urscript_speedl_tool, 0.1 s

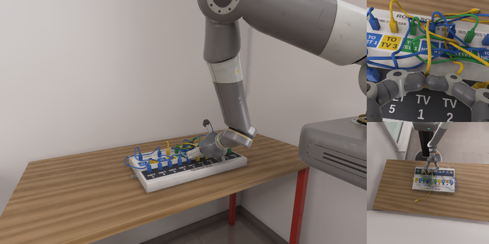R 58 334 820, -43 54 73, 85 -4 53, 0, tips 0 -15 156, 30 105 171, 0 7 155, -30 123 159. Base. Camera 404, 0 23 97, 100 1 0

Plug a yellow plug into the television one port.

speedl(in_tool([0.002, 0.003, -0.019, 0.00, 0.00, 0.00]), a=5)
rq_move(224)
set_thumb([0.000, -0.030, 0.014])
set_index([0.000, 0.064, -0.053])
set_middle([0.000, 0.043, 0.004])
set_ring([0.000, 0.031, -0.021])
set_base([0.004, 0.000, 0.00])
